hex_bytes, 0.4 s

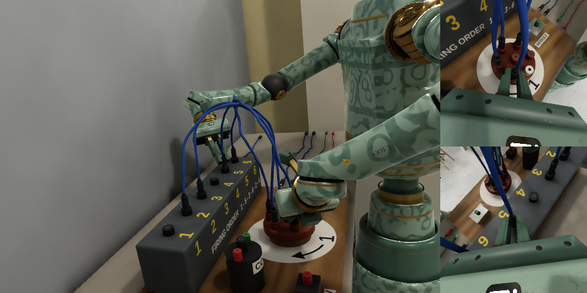R -35 306 900, 28 69 -67, -91 -2 -40, 13. L 112 375 658, -11 70 70, 99 2 14, 14. Base. Camera 1266, -4 29 96, 99 14 0

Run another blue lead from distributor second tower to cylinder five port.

7CC7FE833800800800FFF7C380283A8038037F0FF3800800800
